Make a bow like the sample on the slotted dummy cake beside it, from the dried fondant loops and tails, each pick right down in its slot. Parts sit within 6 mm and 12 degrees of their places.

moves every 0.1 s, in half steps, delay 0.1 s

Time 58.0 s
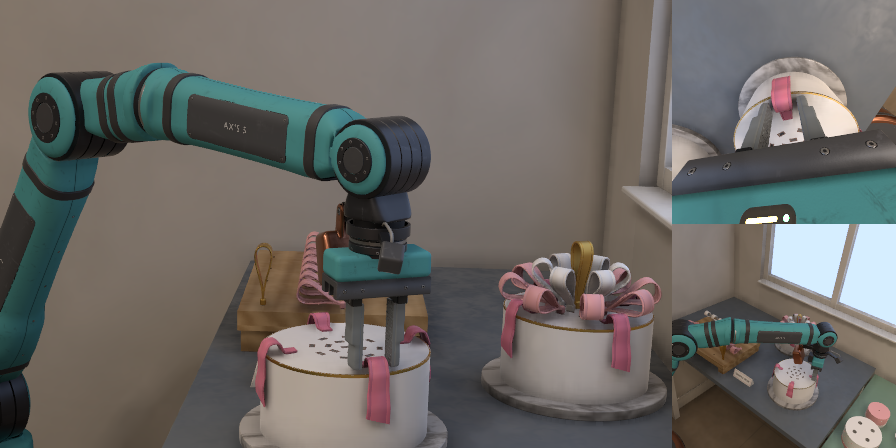C511 R513596549500600500406500465033

R488430545501528498500
R480432586501548498500
R471448629503568499500
R465466652502578500500
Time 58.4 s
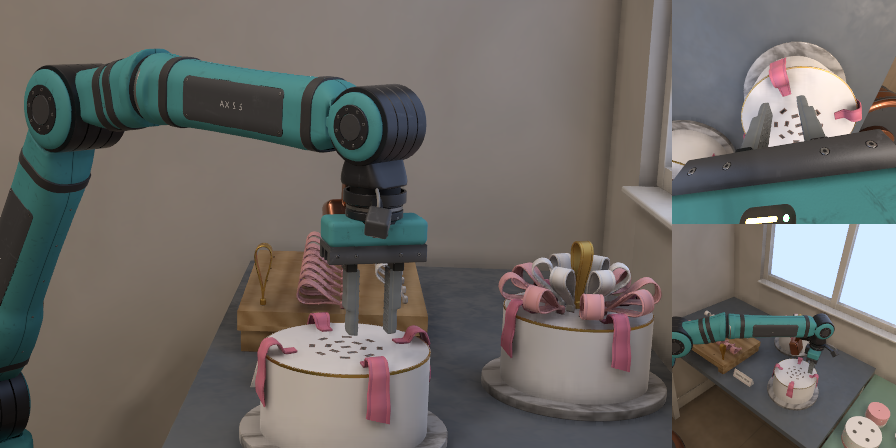C511 R511586559500600501401501486033

R462484664504584501500
R461492669504584500500
R461496672504584498500
R461496672504584499500
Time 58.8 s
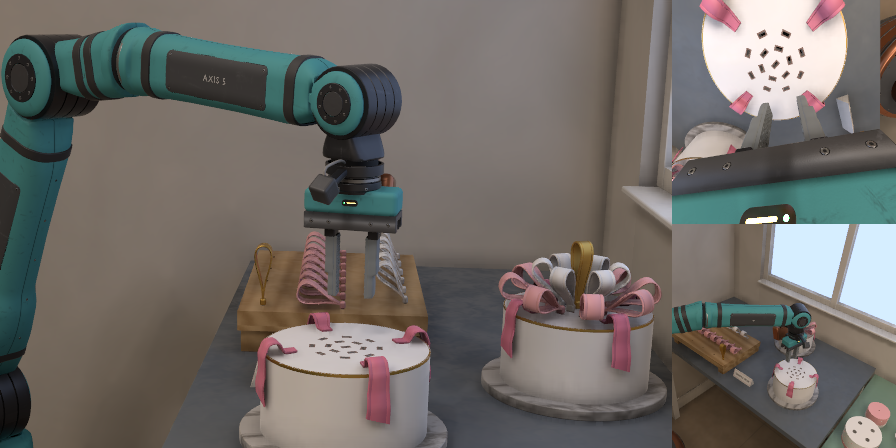C511 R505585589501600502407500537033

R463496671504584499500
R462498673504586498500
R464502672503586498500
R462504672503586497500
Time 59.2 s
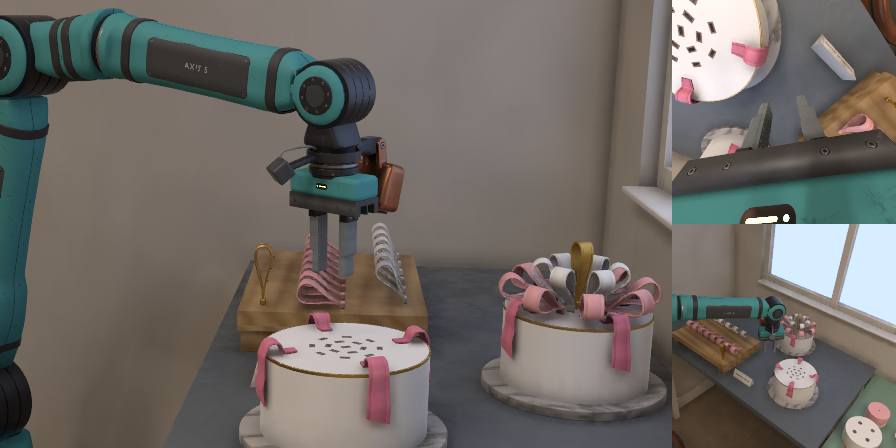C511 R500585613502600502430500572033

R463510670503584497500
R463516668502584497500
R466526656502580497500
R469536639502574496500
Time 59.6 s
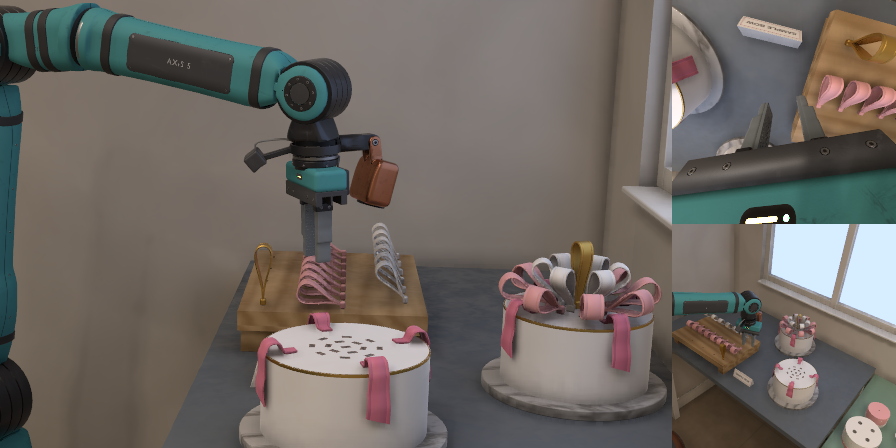C511 R494588640505600501470501595033

R476546604501560496500
R482548568502546498500
R490536535502528498500
hold
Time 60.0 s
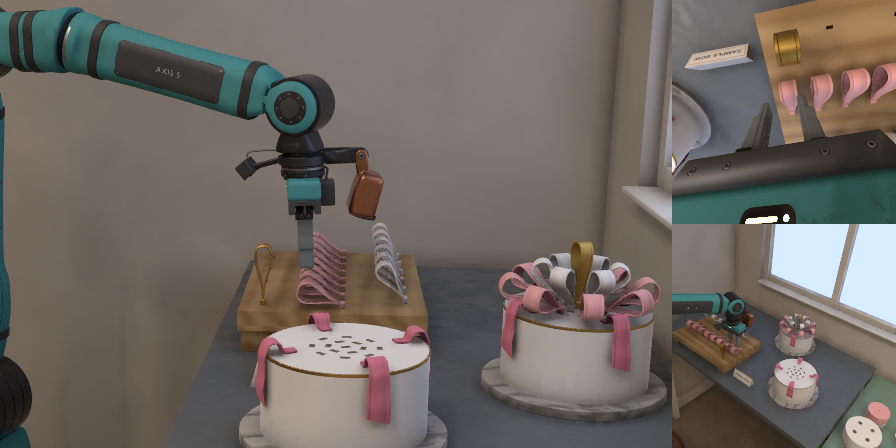C511 R491596654506600500500500600033

hold
hold
hold
R498522502
R498544502
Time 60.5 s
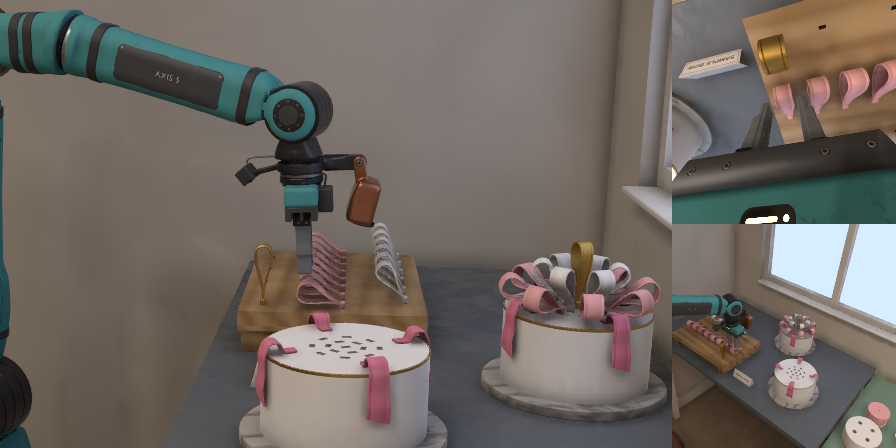C511 R491596654506600500501500600033

R498558502
R500552500
R498534500
hold
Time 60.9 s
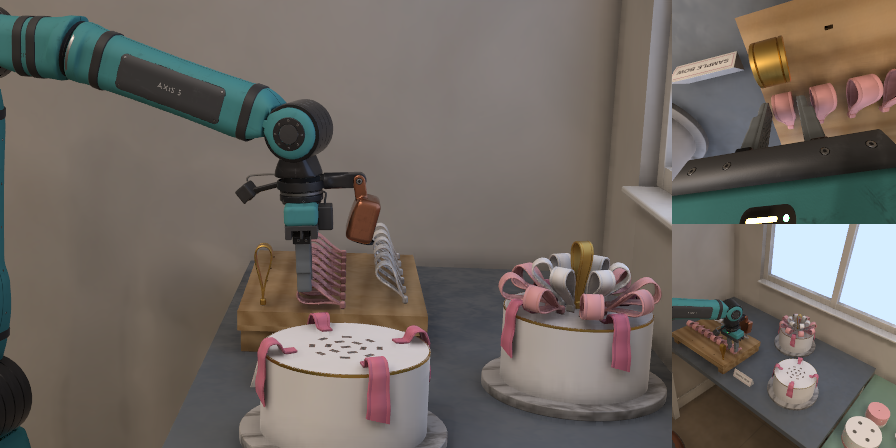C511 R491605655506600500501500600033

hold
hold
hold
R498498502500500500497
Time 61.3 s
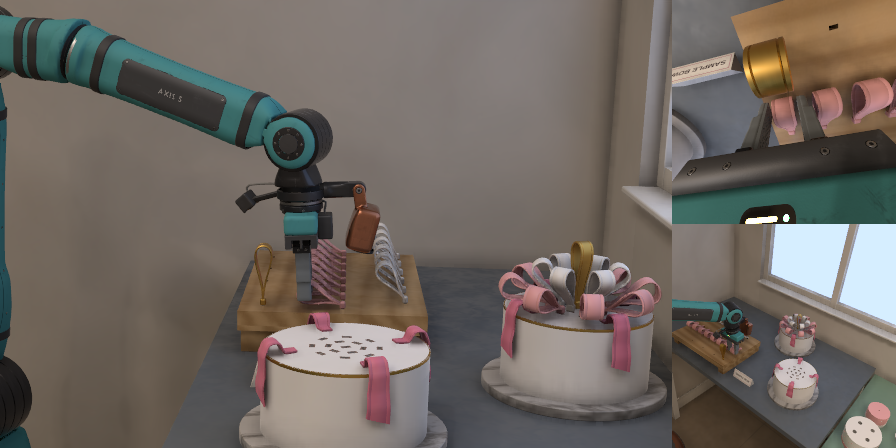C511 R491606654506600500501500600033

hold
R498498502500500500497
hold
R498498500500500500497
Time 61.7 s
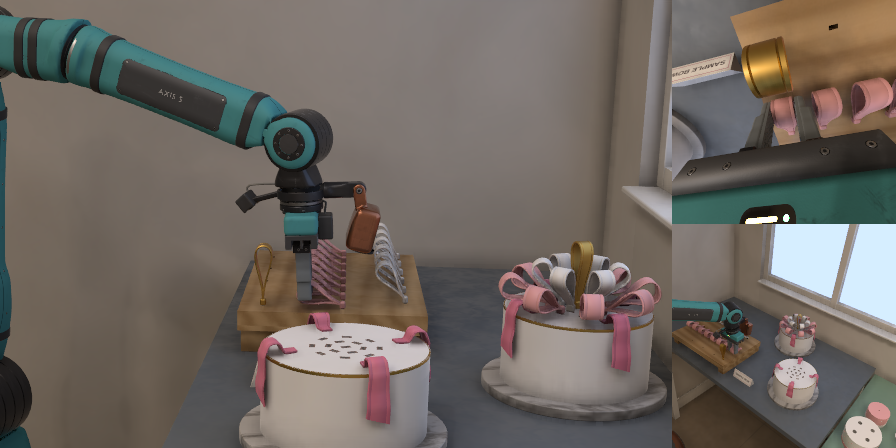C511 R491606655506600500501500600027

hold
R498496500498500500497
hold
R496484502500500500497
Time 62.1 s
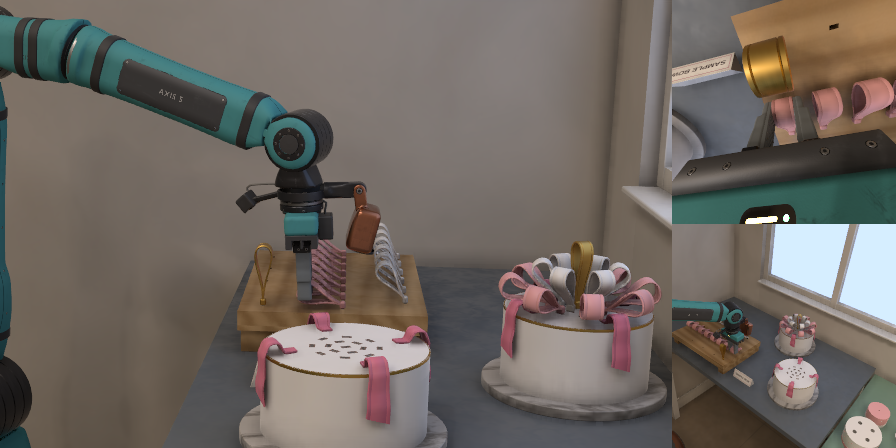C511 R491606654506600500501500600024

R496462502500500500497
R494436502500500500497
R492412500
R496398492500518500500
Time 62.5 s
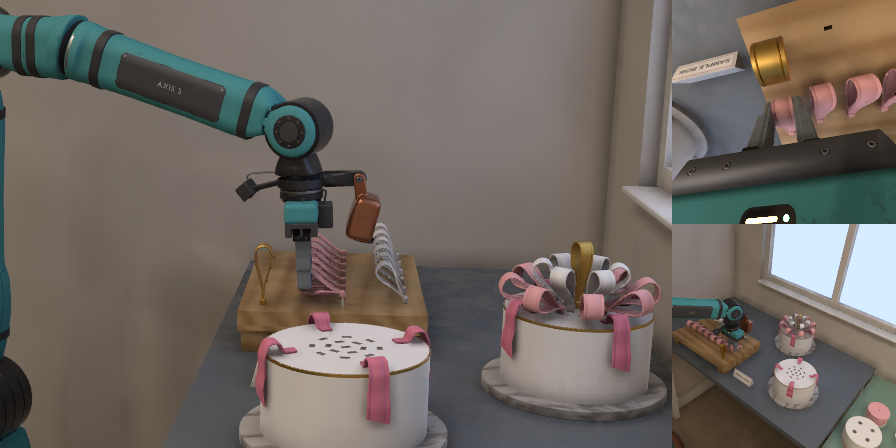C511 R491597655506600500501500600023

R504390478500550500497
R517396456500584500500
R529408427500608502500
R540428403500620502500
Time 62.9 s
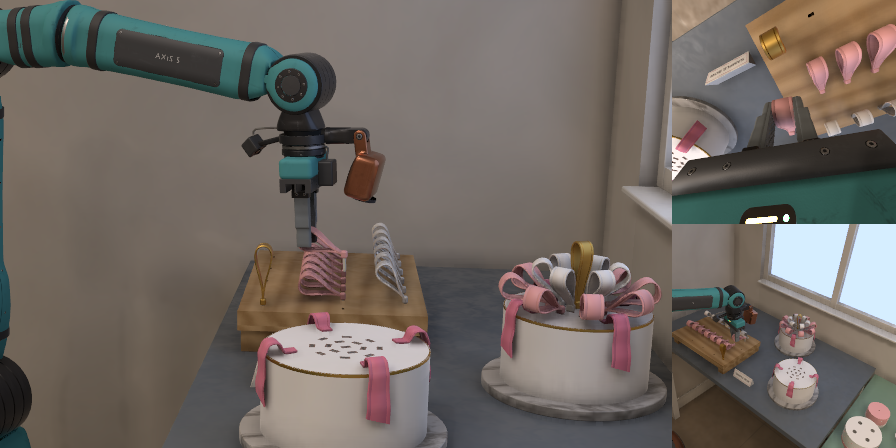C511 R493582649505600498537500593023

R548446387503624501500
R553464379501624502500
R553474376501624502500
R554484372502624501500
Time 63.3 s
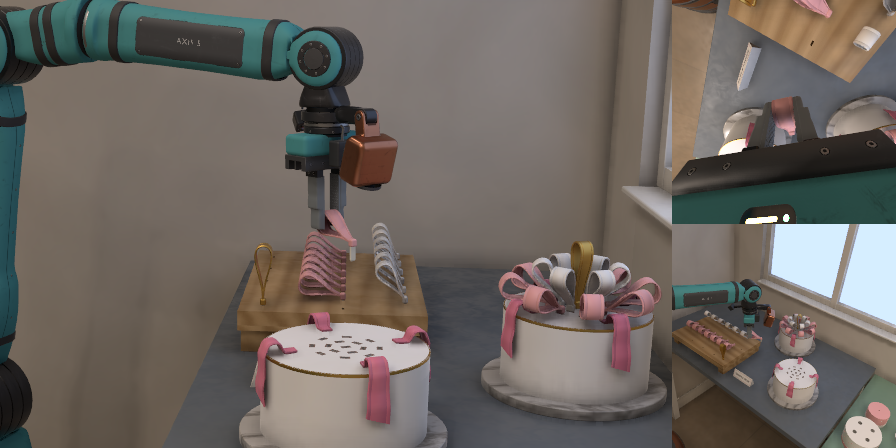C511 R501575630502600497588499548023

R554490372502624501500
R554494373502624501500
R554496373502624500500
R554496375500624500500
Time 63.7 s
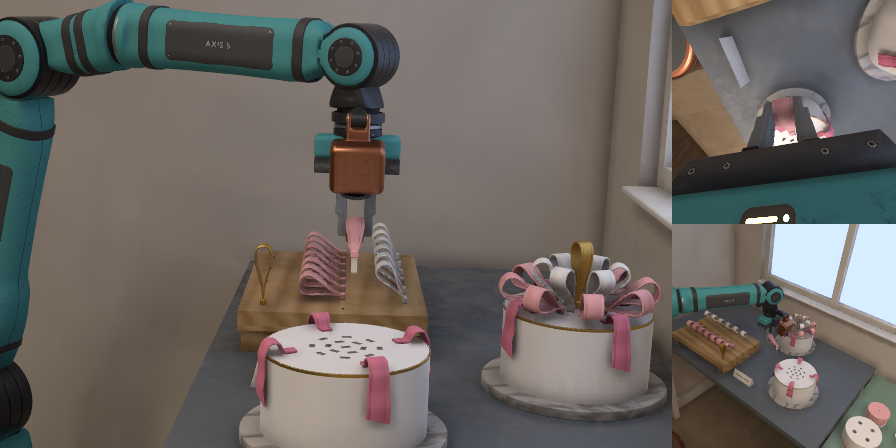C511 R510574609500600498598500481023

R553498374500624500500
R555498374500624500500
R555498374502624499500
R555500376500620497500
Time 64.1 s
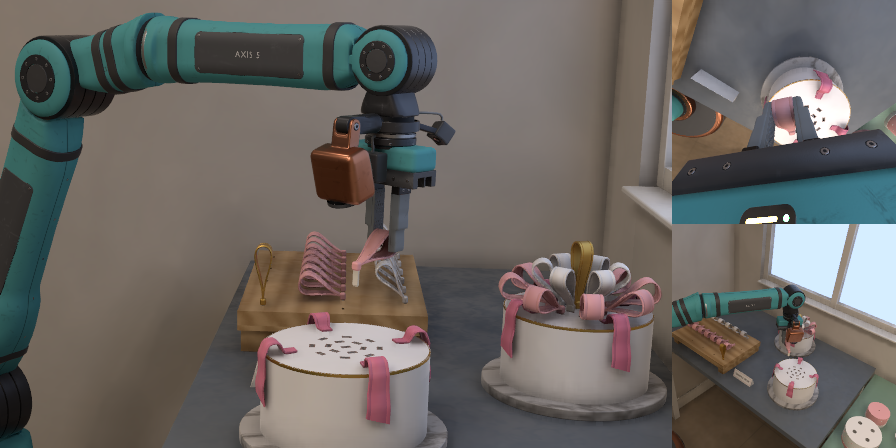C511 R520574589499600499563500423023

R551502384500616497500
R543504400499600497500
R533508423501580498500
R521508449500554498500
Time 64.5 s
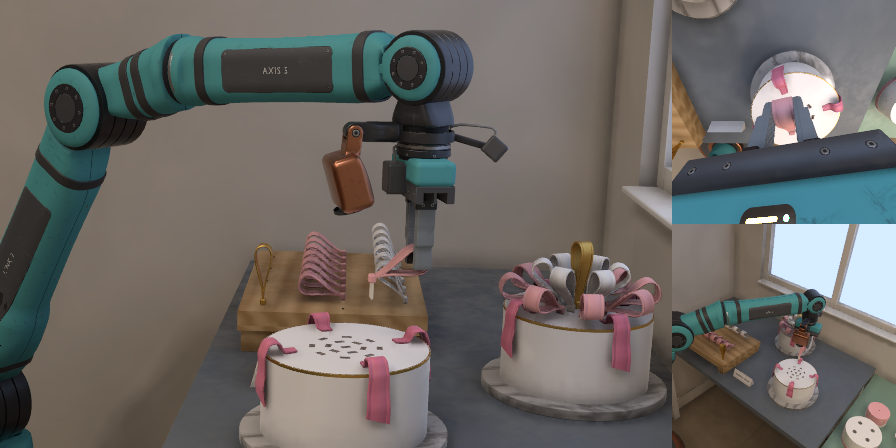C511 R528575572499600500510500400023

R511506475500530500500
hold
hold
hold
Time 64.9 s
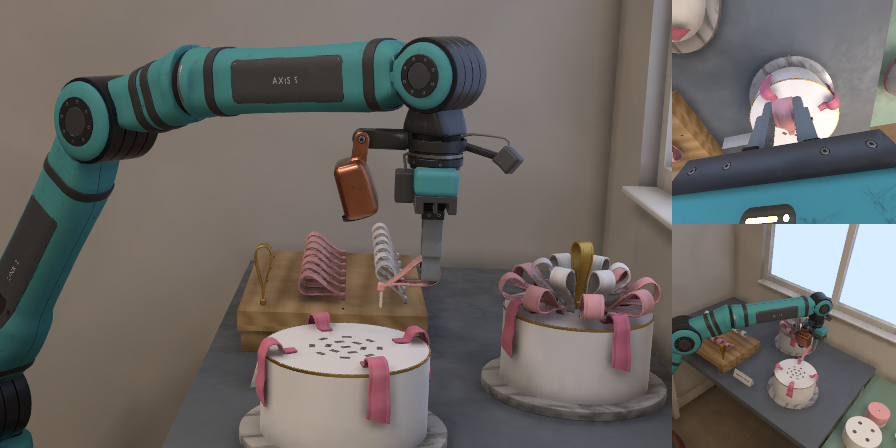C511 R529576568499600500496500400023

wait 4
R496496500
hold
hold
hold
R498524502
R500550502
R500566502
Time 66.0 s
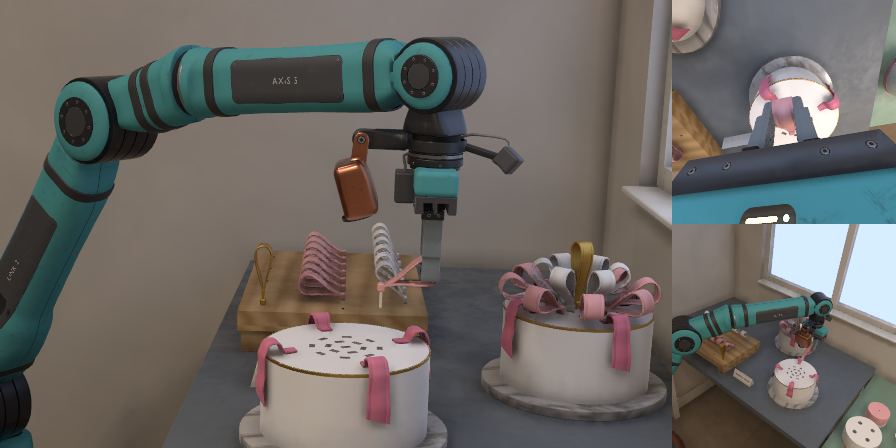C511 R529577568499600500497500400023

R498564500
R496550500
R496540500
R498532502
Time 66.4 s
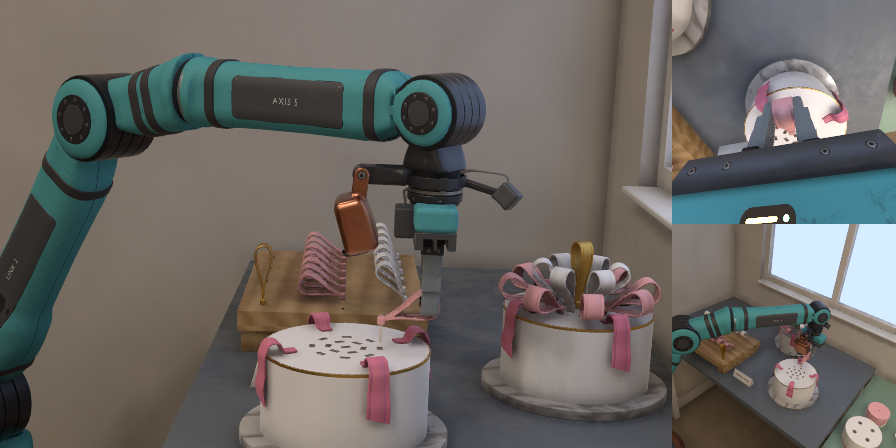C511 R529588568499600500497500400023

R498530502
R498520502
hold
hold
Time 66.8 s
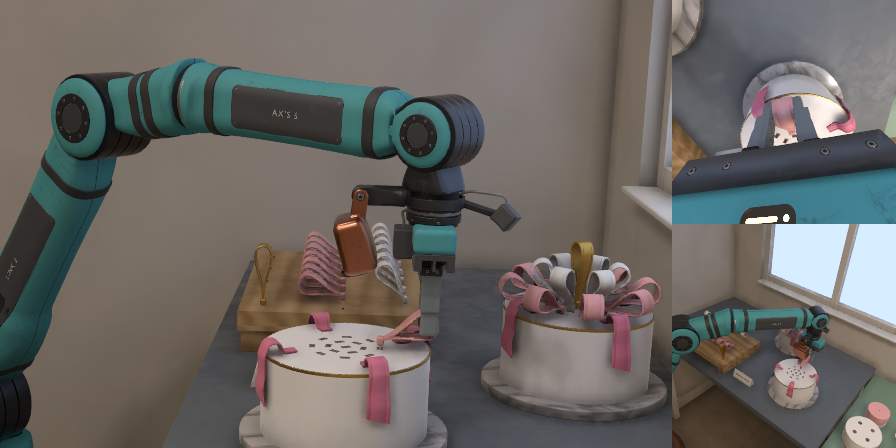C511 R529593568499600500497500400023

hold
hold
R498496502500500500510
hold
hold
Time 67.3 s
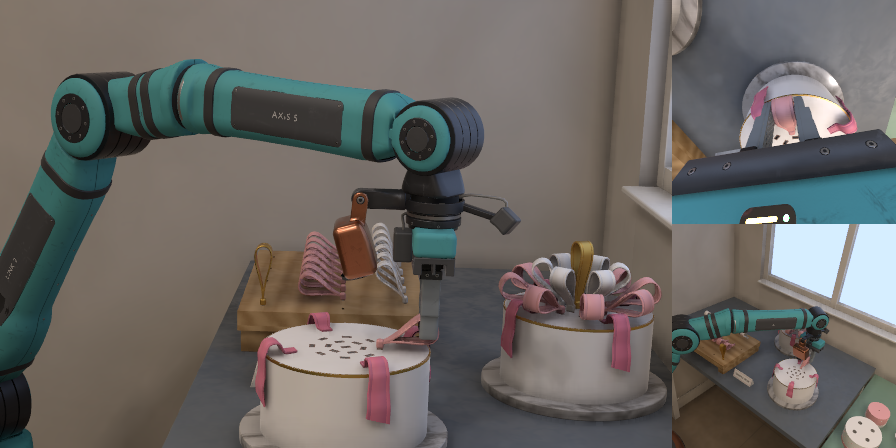C511 R529593568499600500497500400033

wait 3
R496474500
R496448502500496498500
R492410510500476500500
R487386526500448500500
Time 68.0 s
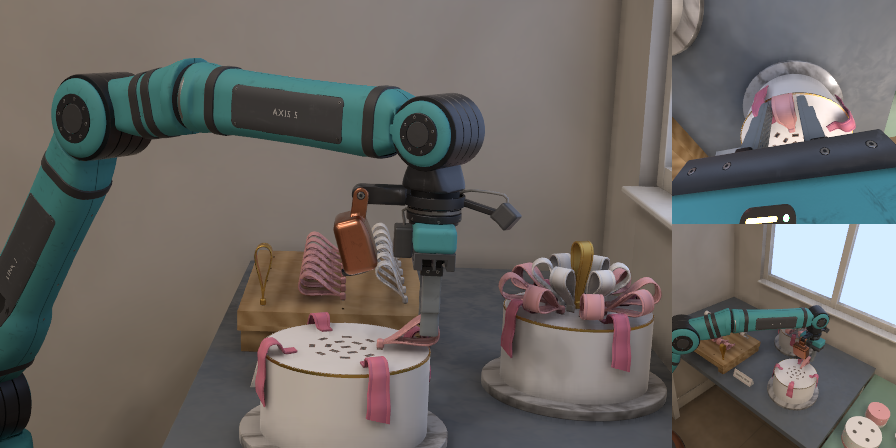C511 R529589568500600500498500400033

R474380560500420502500
R461390593498400500500
R450412623498392500500
R442432639497388501500
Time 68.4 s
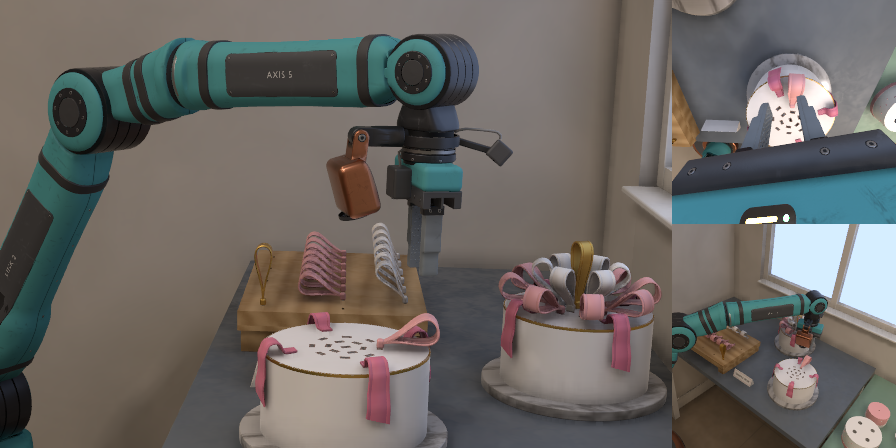C511 R526571578499600500540500408033

R439454649499386502500
R438468653499386502500
R437480656499386501500
R436486657498386501500
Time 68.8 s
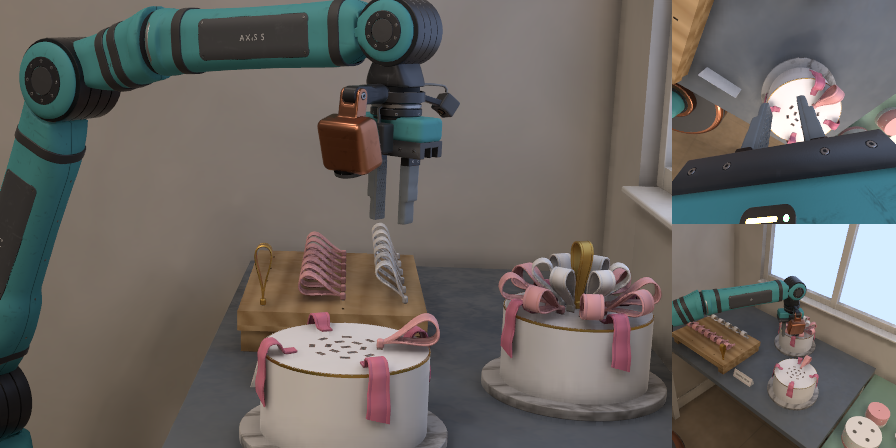C511 R516564601499600498586500450033

R437494655498386501500
R438502656498384501500
R438510655498386498500
R437520656498386500500
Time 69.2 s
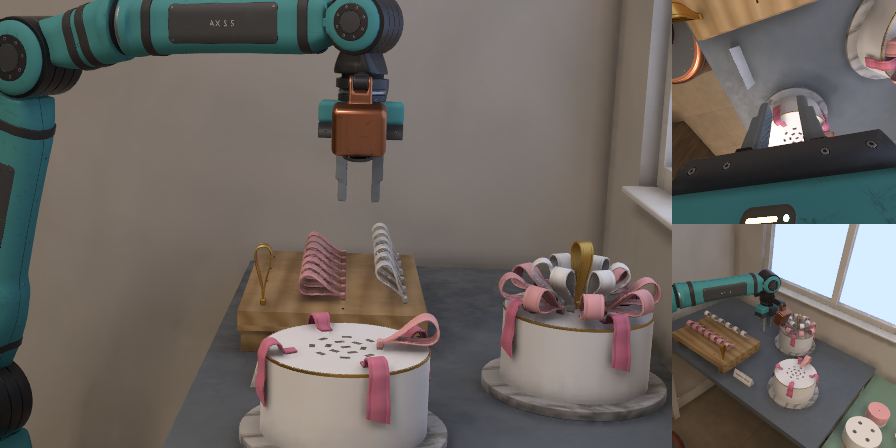C511 R507564626500600496599500511033

R440534651500386498500
R442552647500386500500
R448576634501386498500
R454596619500386497500
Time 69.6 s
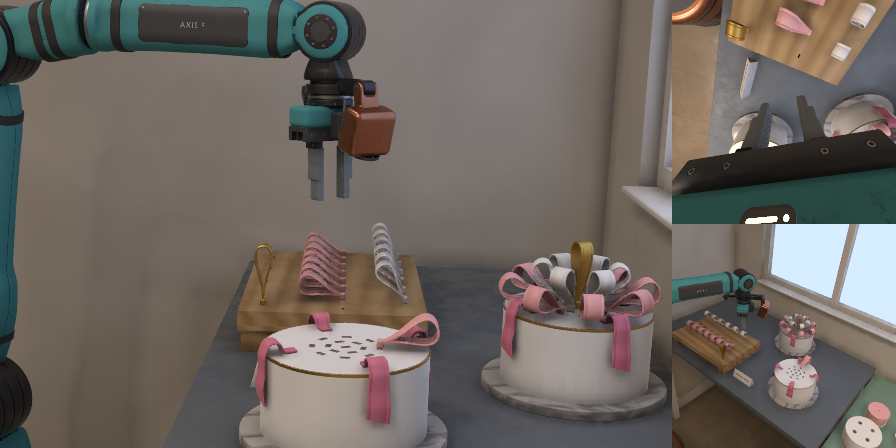C511 R497570650503600496573500568033

R463612593500392497500
R474616567501402497500
R485604540500422500500
R494582521500440500500
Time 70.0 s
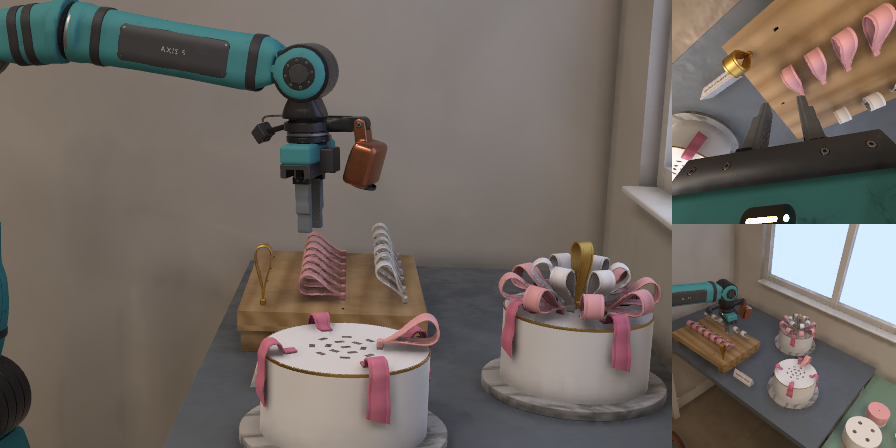C511 R492587665506600498522500598033

R495550509500464500500
hold
hold
hold
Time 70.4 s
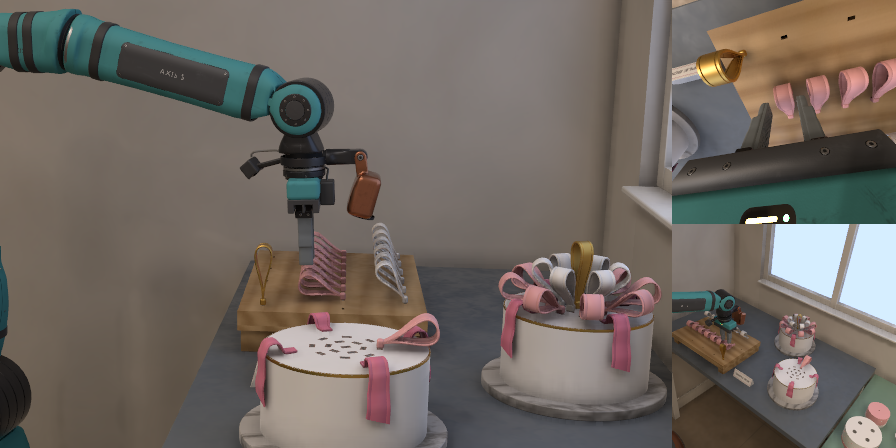C511 R491596667506600499501500600033

R498498500
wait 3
R500498500
hold
hold
R498498500
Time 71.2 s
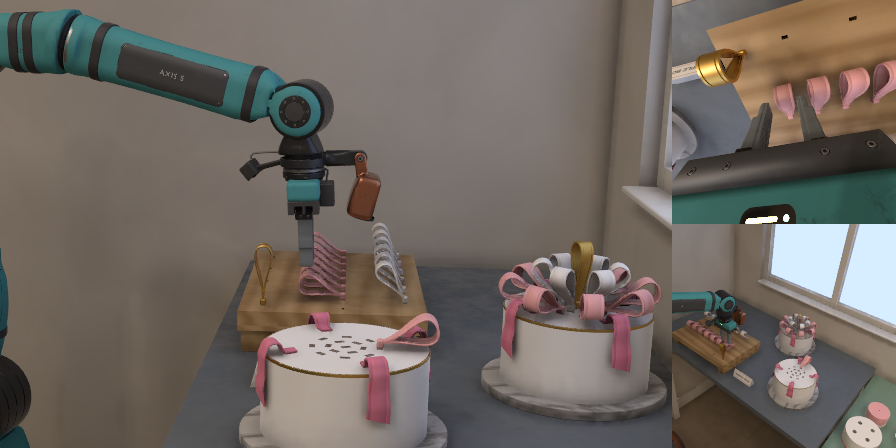C511 R492596667506600500501500600033

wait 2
R496522500
R498544502
R498558502
R498554502
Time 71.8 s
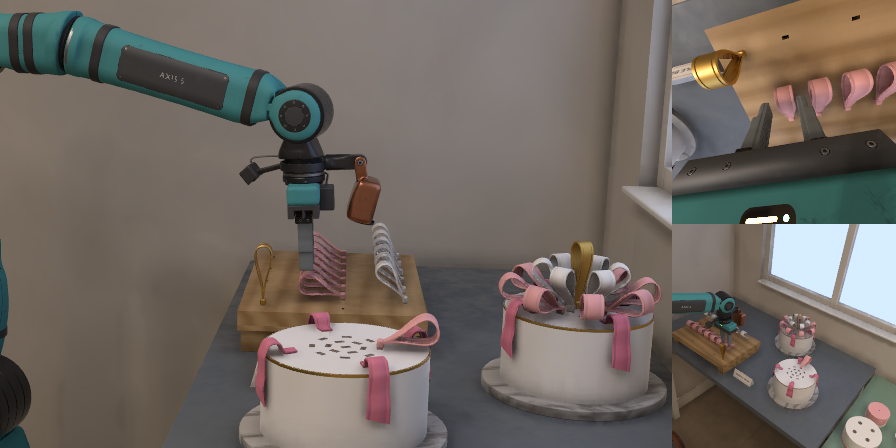C511 R491600667506600500501500600033

R498534500
hold
hold
hold
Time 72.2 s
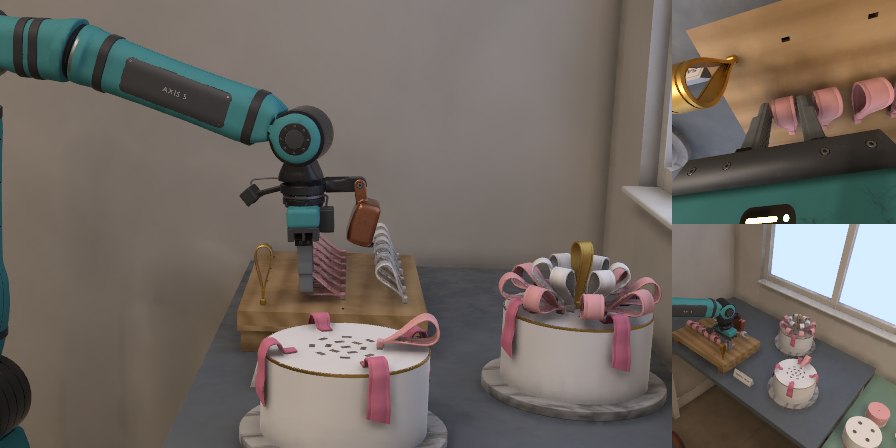C511 R492607666506600500501500600033

hold
R498496502500500498497
hold
R496498502500500500497
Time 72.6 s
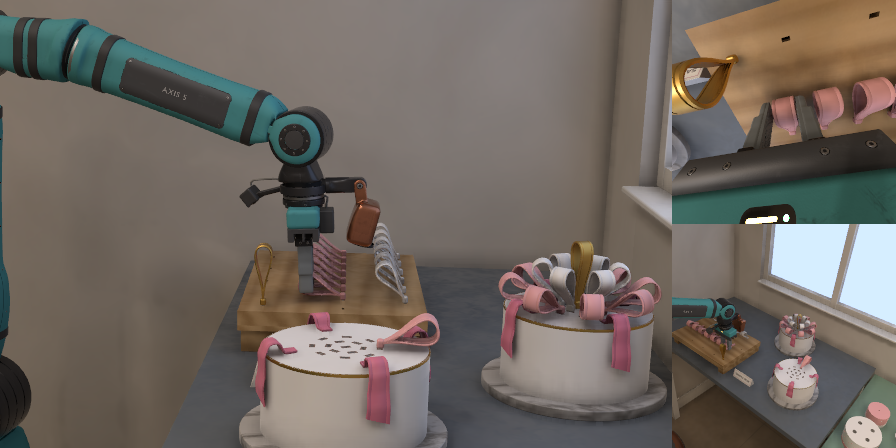C511 R492606667506600500501500600027

R498498500
R498498500500500500497
hold
R498496500500500500497
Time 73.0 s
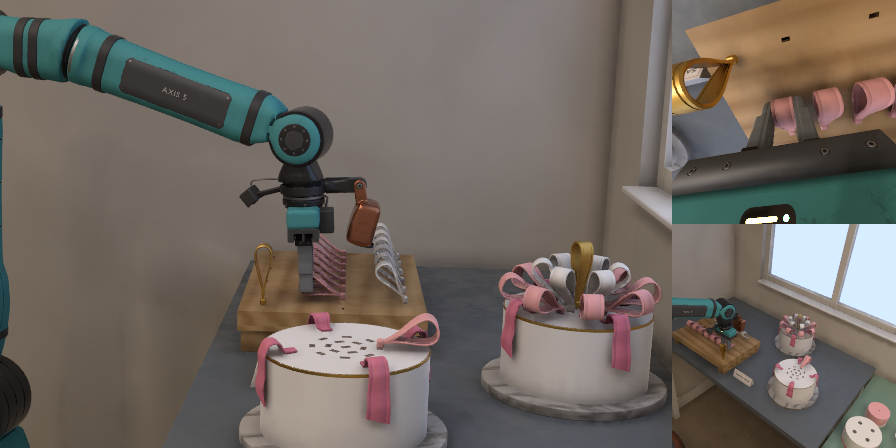C511 R492606667506600500501500600024

hold
R496484502500500500497
R494464502500500500497
R494436502500500498497
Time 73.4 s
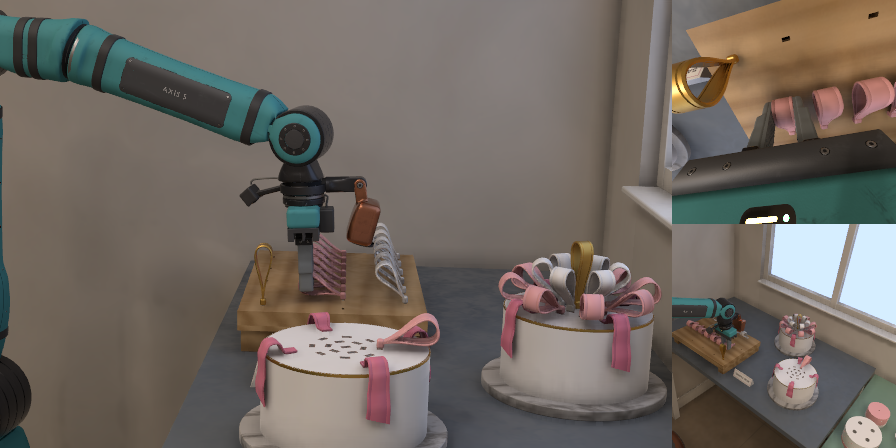C511 R491604667506600500501500600023

R492414500
R496394492500518500500
R504378476500548502500
R516376445502580502500
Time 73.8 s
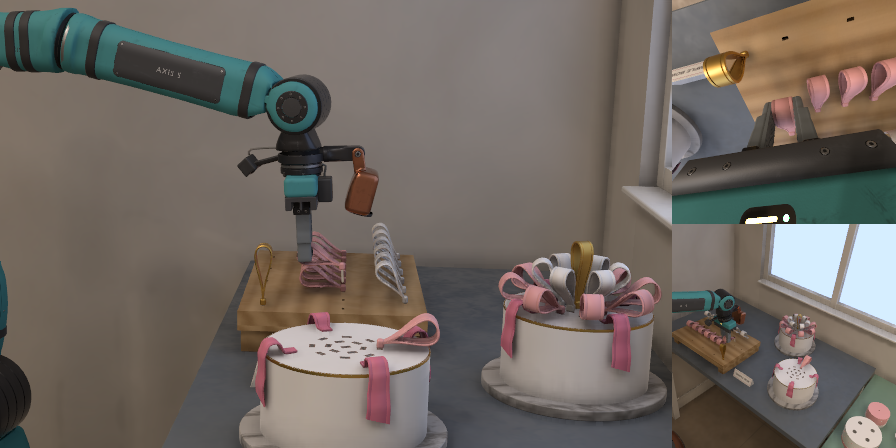C511 R491587665506600499515500599023

R533388408502604502497
R545414378503616503500
R555438355501620504500
R558462344502620503500
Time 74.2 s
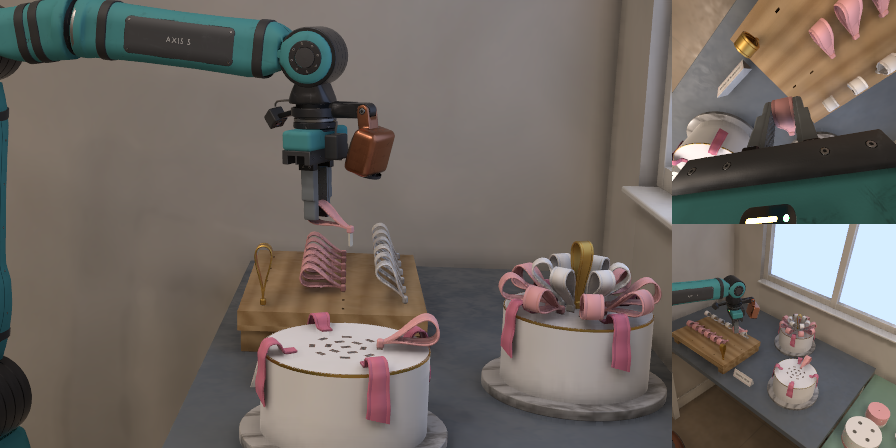C511 R497574649503600498564499577023

R559476339501620502500
R560488338502620501500
R561494338502622501500
R562498338502622501500
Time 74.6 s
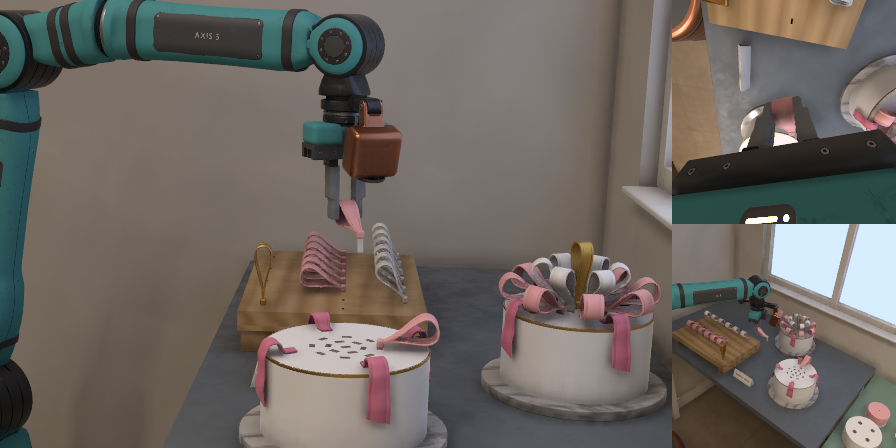C511 R509571620501600498599499512023

R561502337502622500500
R560506342502616500500
R557512351502610500500
R547518375502596499500
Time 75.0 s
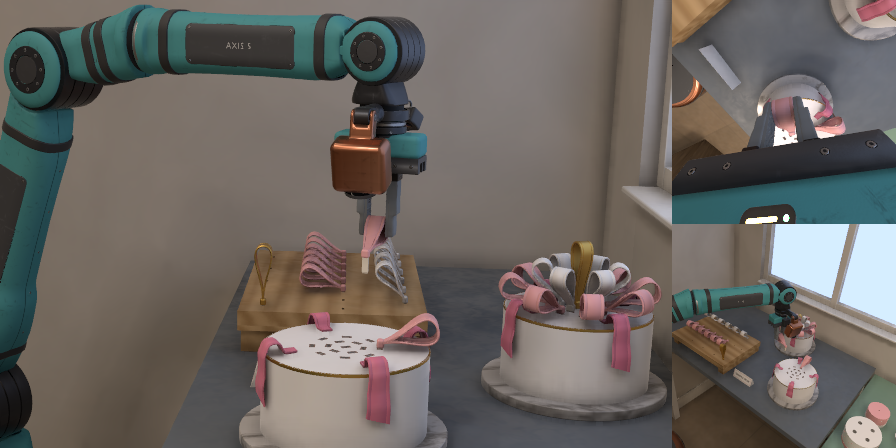C511 R519572595500600500587500450023

R535526407500576500500
R522524442500552500500
R510516471
hold
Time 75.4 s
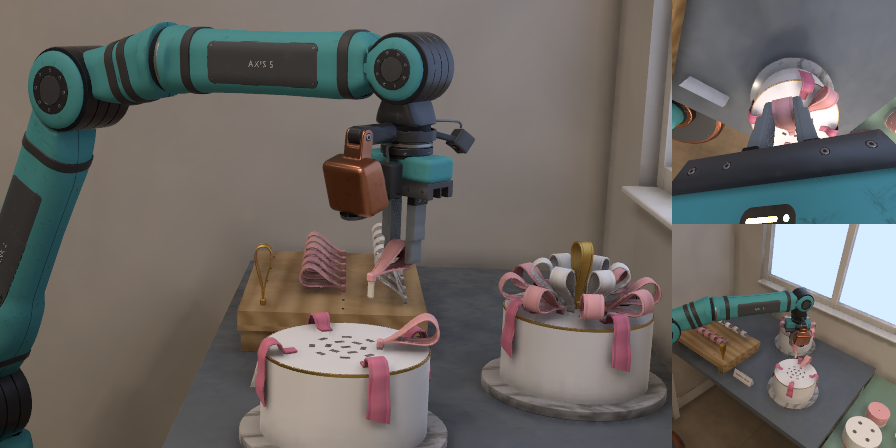C511 R523576585500600500569500428023

hold
R497498500499500499500
hold
hold
hold
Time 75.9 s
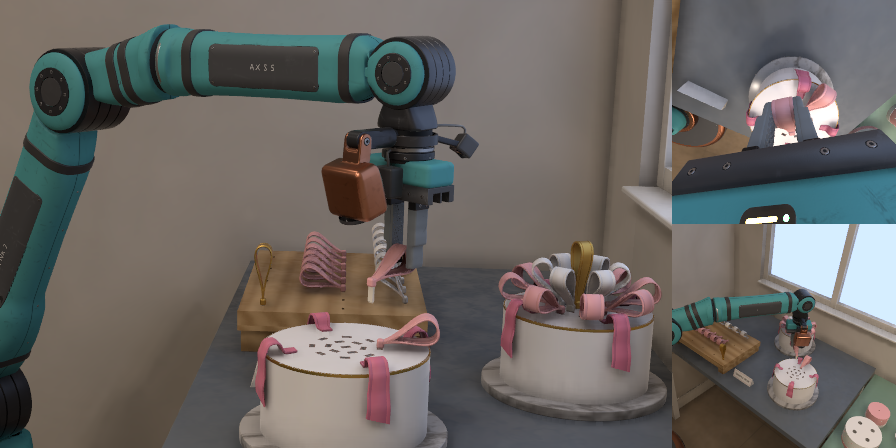C511 R523576585500600500568500427023

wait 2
R497524503
R499550504
R499566504
R499562501
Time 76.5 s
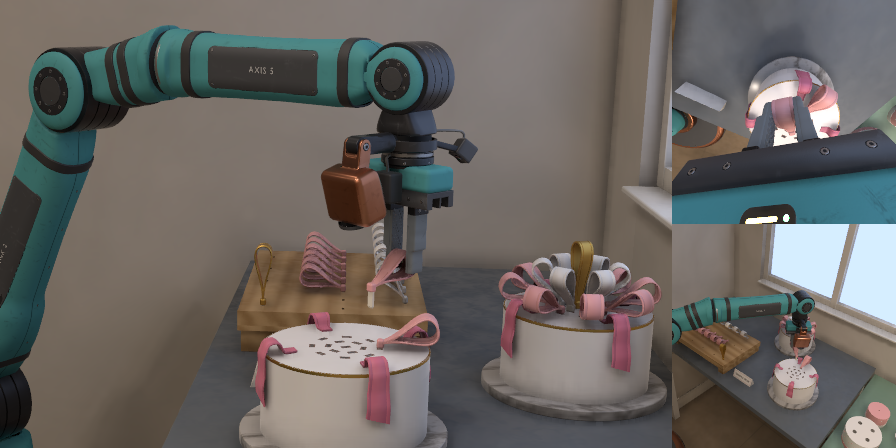C511 R523581585500600500568500427023

R499548501
R497540500
R499534501
R496530502
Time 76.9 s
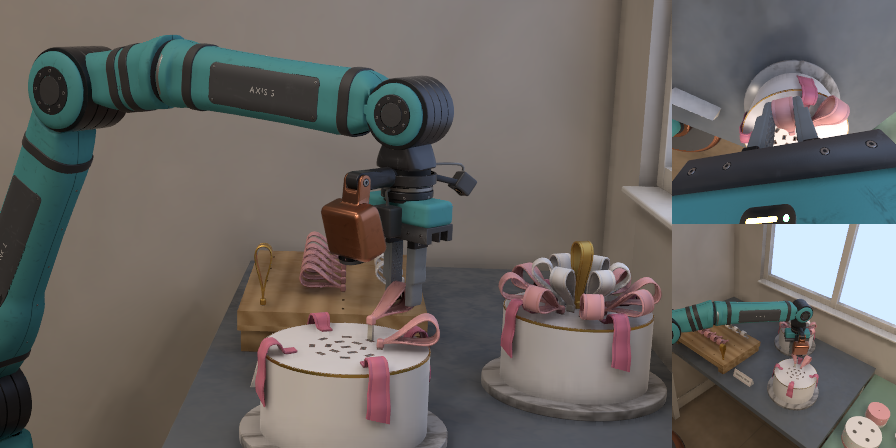C511 R523590585500600500568500427023

R497520503
hold
hold
R497498500
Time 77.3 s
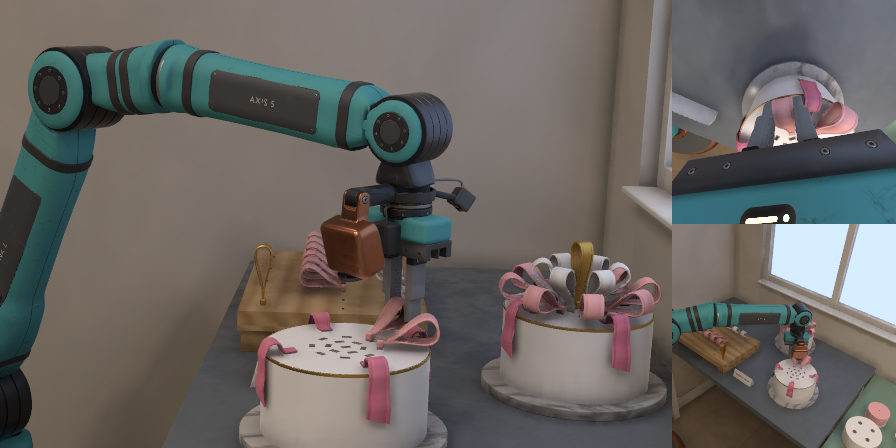C511 R523593585500600500568500427023

hold
hold
R499498501501500499510
hold
hold
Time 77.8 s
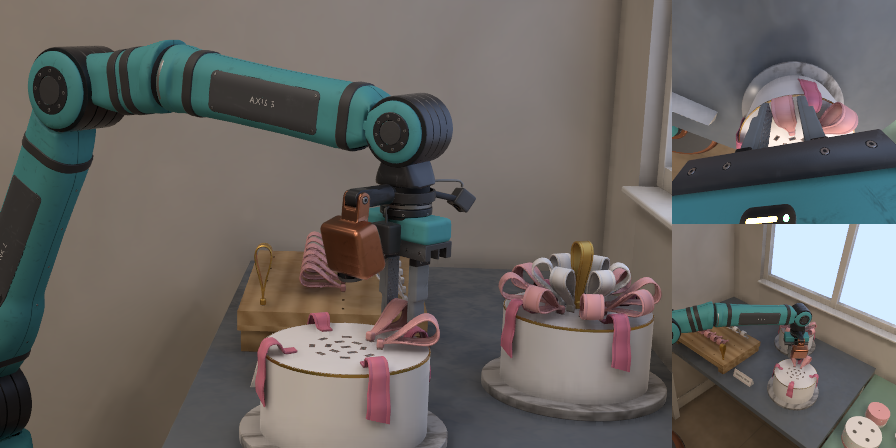C511 R523594585501600500568500427033

R497496500500500500500
hold
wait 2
R497470503
R496442504500498500500
